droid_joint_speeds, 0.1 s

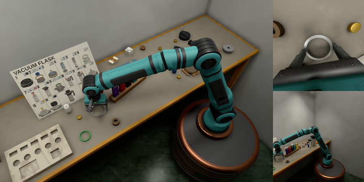R joints -69 23 88 0 70 93, 347 751 15, 0 0 -100, 40 92 0, 90. Camera -294 839 1017, 53 -28 -80, -46 -89 1

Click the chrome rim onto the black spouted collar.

[0.00, -0.06, -0.16, 0.00, 0.23, 0.00, 0.27]
